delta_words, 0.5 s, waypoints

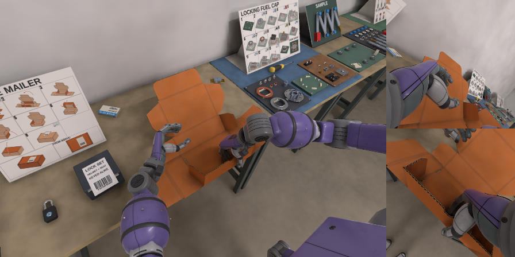R 167 677 408, 22 95 -20, -70 30 65, 41, tips 15 15 125, 21 69 124, 4 73 124, -13 78 121. L -19 568 446, 80 18 57, 53 21 -82, 43, tips 15 -18 124, 21 -76 125, 4 -76 125, -13 -77 122. Base. Camera 1520, 3 77 64, 100 -3 0

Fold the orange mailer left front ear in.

R down 7 away 2 cw 1 tipright 1 open 14t499502500i501521502m500511503r500499500 L left 1 down 1 away 1 tipaway 0 close 1t500500500i500500500m500500500r500500500 B500500500
